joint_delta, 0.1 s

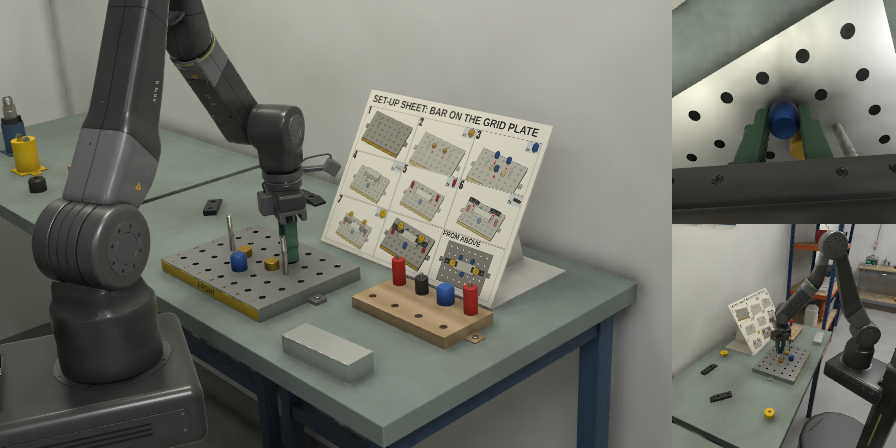R joints -46 38 105 0 37 46, 386 246 904, 0 0 -100, 0 -100 0, 27. Torso joints 494. Camera 66 -1233 1547, 25 90 -37, 95 -29 -7

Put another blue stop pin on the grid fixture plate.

R500501500500500500513
